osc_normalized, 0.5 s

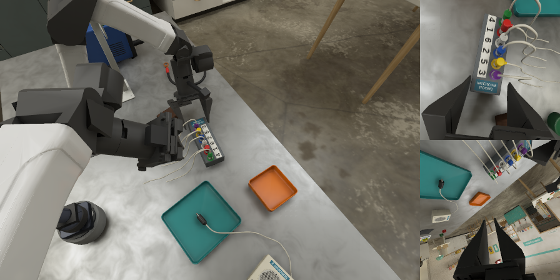R 281 -10 205, 75 -9 -65, 36 89 28, 18. L 378 163 42, -5 -48 -88, -100 1 5, 75. Camera 260 -237 606, 20 49 -85, 92 -39 -1

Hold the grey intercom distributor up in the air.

[0.000, 0.000, 0.000, 0.000, 0.000, 0.000, 0.52, 0.036, -0.033, -0.110, 0.006, -0.046, 0.015, -1.00]
